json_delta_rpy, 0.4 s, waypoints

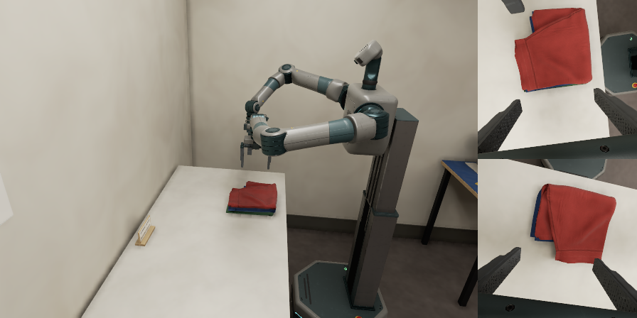R 608 -226 1092, 0 17 -98, 0 98 17, 128. L 565 5 1105, 1 -10 -100, -100 0 -1, 128. Base. Camera 513 1566 1869, 8 -90 -42, -99 -10 3

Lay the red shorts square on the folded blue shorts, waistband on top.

{"done": true}
